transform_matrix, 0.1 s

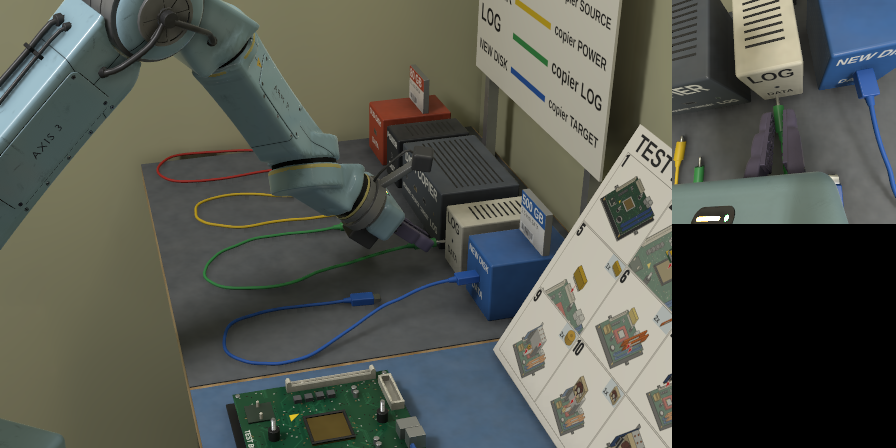R 581 -380 52, 45 -62 -64, -81 -59 0, 10. Camera -570 -725 723, 82 33 -47, 36 -93 -1
matrix: 0.382 -0.805 0.454 0.581 -0.514 -0.593 -0.619 -0.380 0.768 0.003 -0.641 0.052; gripper: 0.010

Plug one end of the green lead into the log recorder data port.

matrix: 0.381 -0.806 0.453 0.581 -0.515 -0.592 -0.620 -0.381 0.768 0.003 -0.641 0.052; gripper: 0.000
